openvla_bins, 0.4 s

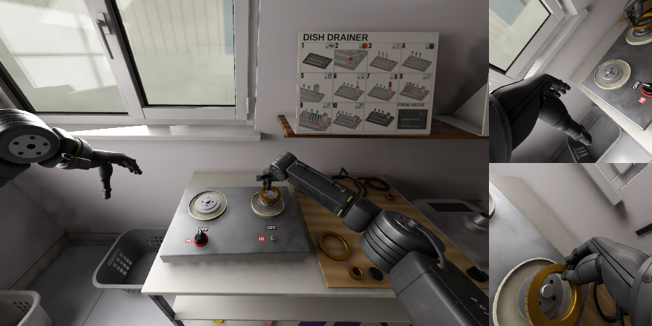R 95 98 682, -1 82 58, -15 -57 81, 4, tips 12 29 105, 20 46 105, 5 47 105, -9 35 47, -18 35 43. L -323 51 437, 0 83 56, -23 54 -81, 81, tips 13 10 103, 18 -89 104, 3 -90 105, -11 -90 102, -24 -88 86. Base. Camera 1375, 0 -83 -56

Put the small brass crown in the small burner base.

128 128 128 128 128 128 0 128 128 128 128 128 128 128 128 128 128 128 128 128 128 128 128 128 128 128 128 128 255 128 128 128 128 128 128 128 128 128 128 128 128 128 128 128 128 127 128
